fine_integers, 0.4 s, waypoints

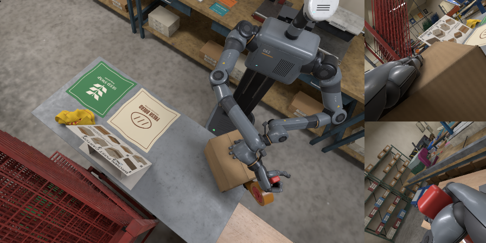R 692 228 416, -28 95 -11, 95 25 -19, 11, tips 18 6 123, 24 34 75, 6 33 76, -12 30 73. L 519 52 157, 30 -28 -91, -66 62 -41, 26, tips 52 -105 74, 33 -143 96, 6 -153 101, -22 -144 98. Base. Camera 1022 -149 1299, -40 -13 -91, -45 89 7
69234,22841,41607,-11806,-12908,-8127,1118,1824,589,12282,2362,3364,7503,560,3350,7562,-1200,2959,7338,51888,5222,15662,-11574,26741,-5737,2633,5194,-10489,7400,3332,-14274,9647,560,-15270,10142,-2185,-14409,9763,0,0,0

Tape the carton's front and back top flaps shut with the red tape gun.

69307,22705,41764,-12082,-12904,-7921,1138,1872,644,12294,2358,3444,7193,560,3382,7195,-1175,2865,6945,51809,5367,15176,-11726,26870,-5465,2349,5101,-10476,7348,3328,-14148,9793,560,-14997,10417,-2183,-14493,9479,-34,0,-10
